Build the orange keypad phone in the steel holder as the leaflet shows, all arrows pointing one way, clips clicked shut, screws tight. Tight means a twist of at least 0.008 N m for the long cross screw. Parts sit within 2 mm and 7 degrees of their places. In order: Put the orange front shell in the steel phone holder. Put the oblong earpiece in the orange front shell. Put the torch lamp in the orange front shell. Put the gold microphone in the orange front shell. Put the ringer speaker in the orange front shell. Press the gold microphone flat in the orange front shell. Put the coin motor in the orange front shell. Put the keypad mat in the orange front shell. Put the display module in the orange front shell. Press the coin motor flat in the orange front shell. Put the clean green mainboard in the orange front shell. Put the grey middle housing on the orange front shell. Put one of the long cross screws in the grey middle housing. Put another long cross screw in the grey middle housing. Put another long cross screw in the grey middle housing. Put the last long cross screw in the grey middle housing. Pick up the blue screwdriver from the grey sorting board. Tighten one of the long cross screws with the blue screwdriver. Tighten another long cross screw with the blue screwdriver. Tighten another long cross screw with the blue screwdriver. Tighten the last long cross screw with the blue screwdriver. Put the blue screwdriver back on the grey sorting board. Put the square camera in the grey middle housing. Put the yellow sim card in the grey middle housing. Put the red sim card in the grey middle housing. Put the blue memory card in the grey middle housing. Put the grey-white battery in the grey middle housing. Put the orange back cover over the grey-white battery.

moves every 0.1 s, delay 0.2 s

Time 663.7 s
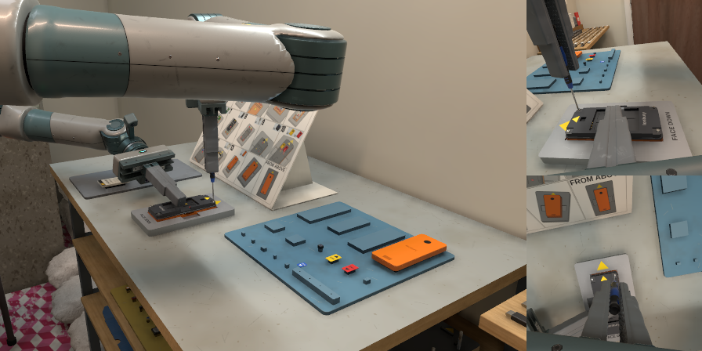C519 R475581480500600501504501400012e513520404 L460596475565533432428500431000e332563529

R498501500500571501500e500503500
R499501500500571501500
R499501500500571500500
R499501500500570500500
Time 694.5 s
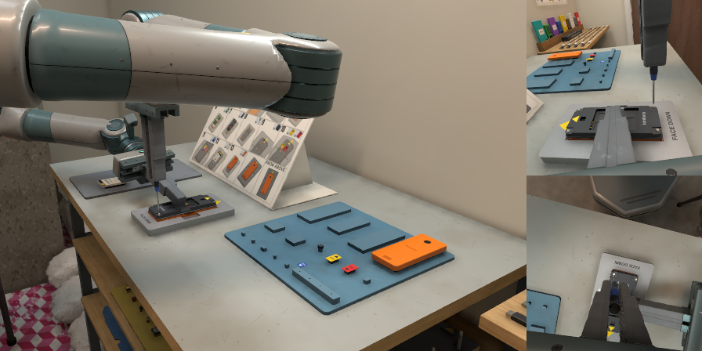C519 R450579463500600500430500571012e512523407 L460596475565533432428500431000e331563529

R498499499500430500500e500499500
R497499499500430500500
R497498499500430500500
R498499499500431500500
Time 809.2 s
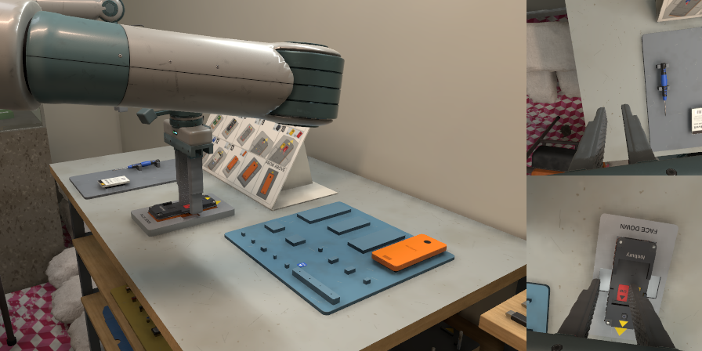C519 R464599473500600500444500583042e513526403 L401569574501600500558499419023e321500544

R499495500
R499492500
R498491500
R498489499
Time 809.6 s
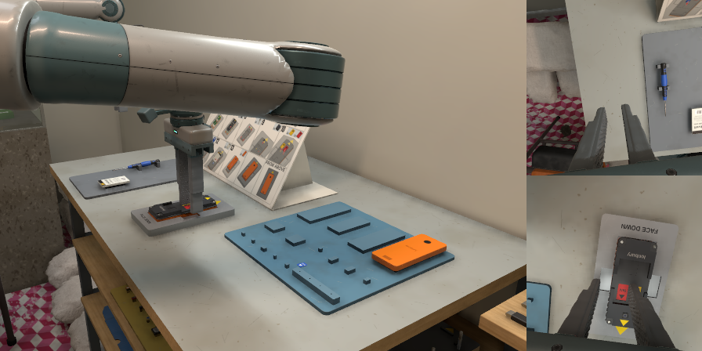C519 R465598473500600500444500583042e513525403 L401569574501600500558499419023e321500544

R497488498
R495489496
R493491495
hold
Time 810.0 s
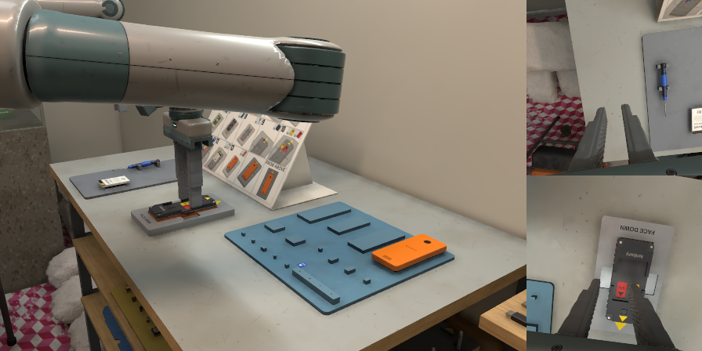C519 R464594472500600500444500583042e513523403 L401569574501600500558499419023e321500544

R497497497
hold
hold
hold
R502491496500501500500
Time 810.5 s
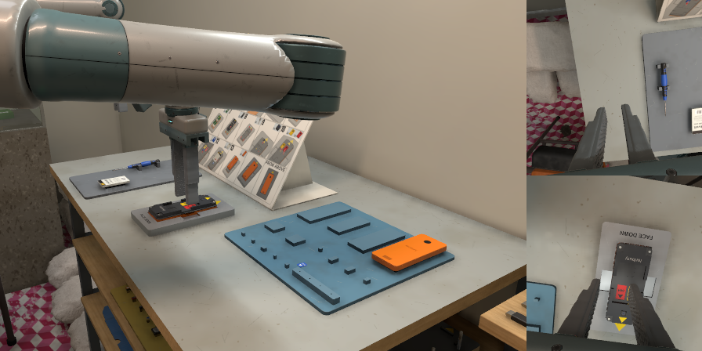C519 R463593471500600500444500583042e514523403 L401569574501600500558499419023e321500544

R508482492500504500500
R519479483500512499500e506486476
R530482474500522499496e507488462
R539489466500531500500e507491448
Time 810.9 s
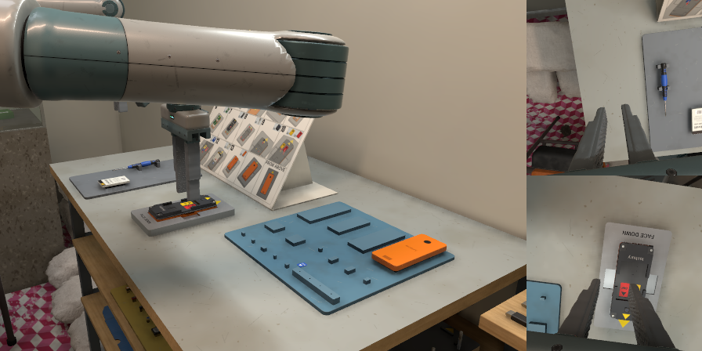C519 R466589469500600500449500586042e515520399 L401569574501600500558499419023e321500544

R544493462500537500496e505494442
R547497459500540500500e502494439
R547498459500542500496
R547499459500542500500
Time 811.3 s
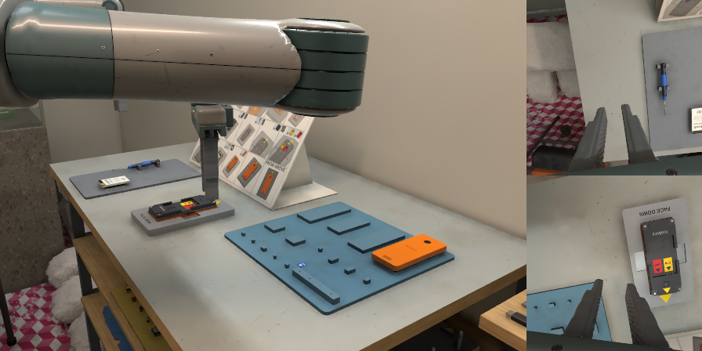C519 R481586456500600500488500599034e517517379 L401569574501600500558499419023e321500544

R547499459499542500496
R547499459499541500500
R547500459499541499496
R547503460500541499500
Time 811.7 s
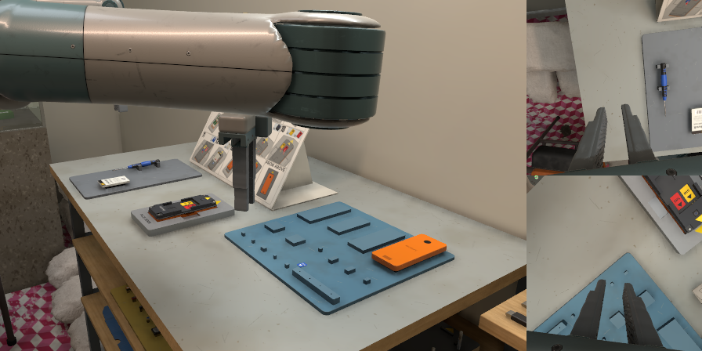C519 R498586442499600500538500592026e515516358 L401569574501600500558499419023e321500544

R545508462500540499500
R537518467500535499500
R527526475500528499500
R515529485499518499500
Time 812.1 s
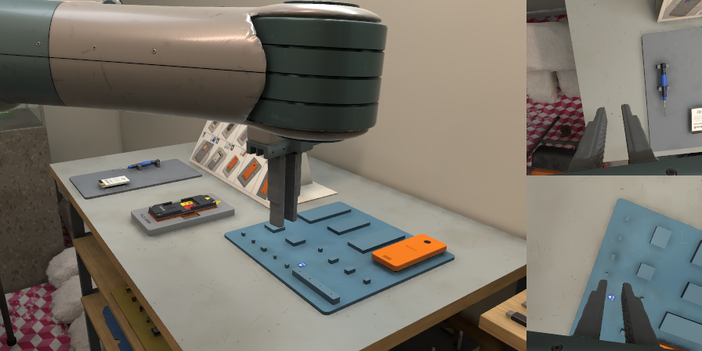C519 R514589429500600501577500564022e511515344 L401569574501600500558499419023e321500544

R507526493500509500500
R501517498
R499508500500501499500
hold
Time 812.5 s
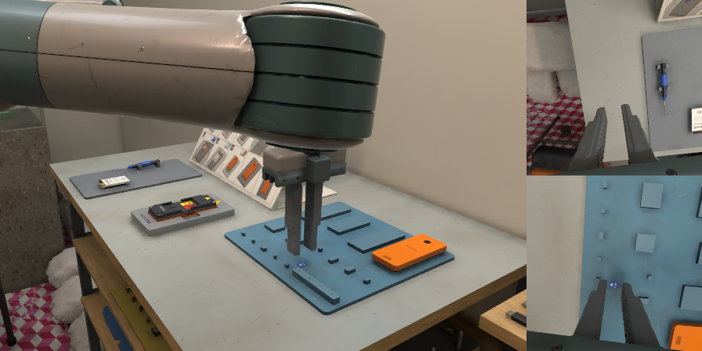C519 R518599425499600500586500551022e510516342 L401569574501600500558499419023e321500544

R499499500
R499498499500500500500
hold
hold
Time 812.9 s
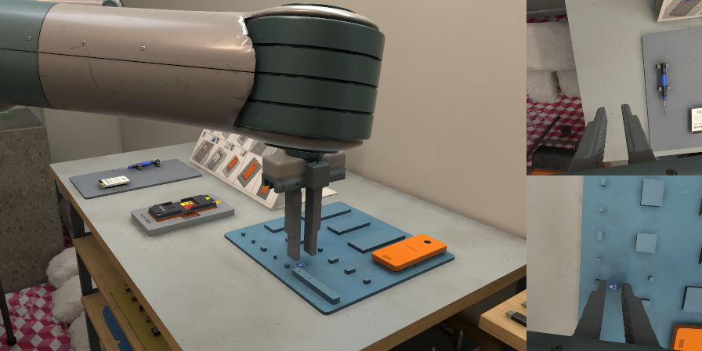C519 R518599425500600500586500550022e510516342 L401569574501600500558499419023e321500544

hold
hold
hold
R499498501
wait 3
R498503500500501500500
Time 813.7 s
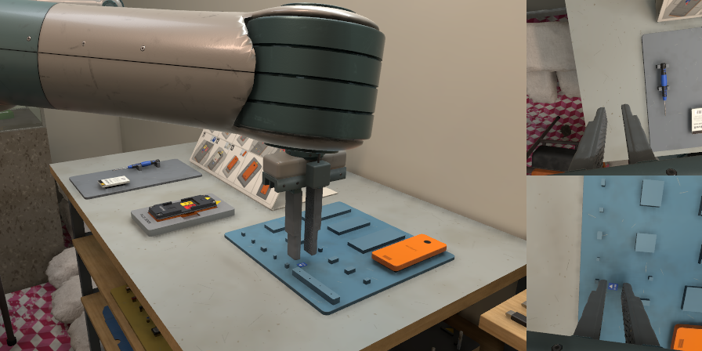C519 R518599426500600500586500550022e510516342 L401569574501600500558499419023e321500544

R498507500
R498510500
R498509500
R498507499
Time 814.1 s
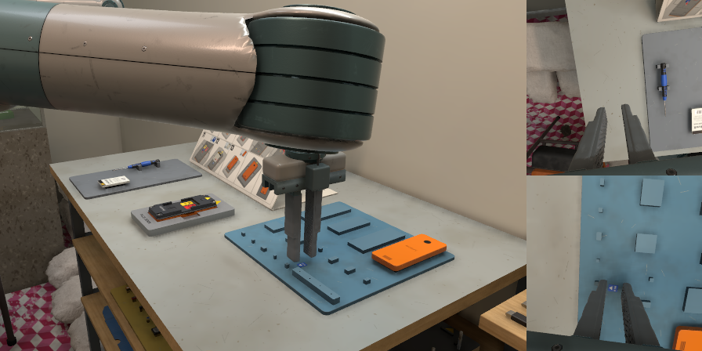C519 R518601426500600500587500550022e510516342 L401569574501600500558499419023e321500544

R498505499
R499503500
R499502500
hold
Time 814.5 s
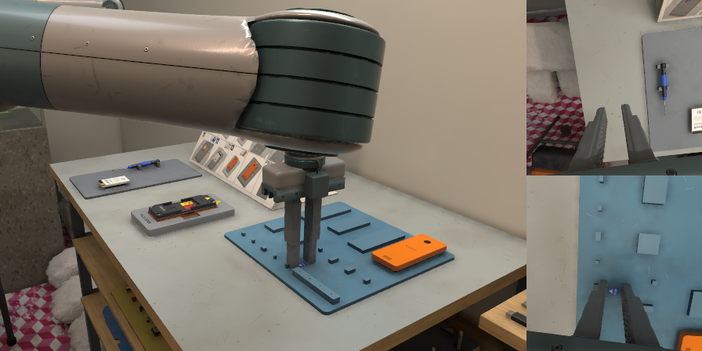C519 R518604426500600500587500550022e510517343 L401569574501600500558499419023e321500544

hold
R501501501
R502500502500499500500
R503500503500493500500
R503500503500486500500
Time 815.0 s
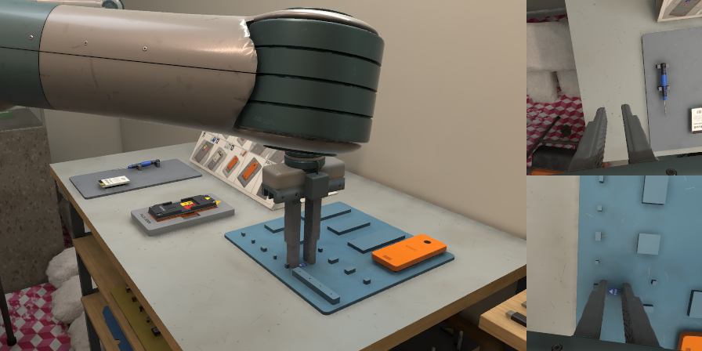C519 R518604426500600500587500550021e510517343 L401569574501600500558499419023e321500544

R501500503500481500500
R500500502500480500500
R499500502501480500500
R499500502500480500500
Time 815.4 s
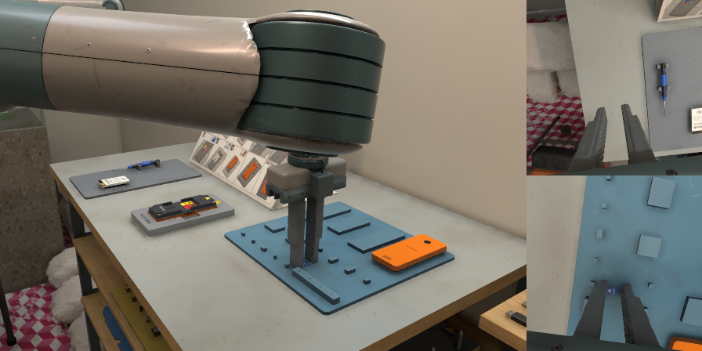C519 R519604426500600500580500560022e510517344 L402569574501600500558499419023e321500544

R499500502500479500500
R500500503500479500500
R499500502500480500500
R499500502500480500500
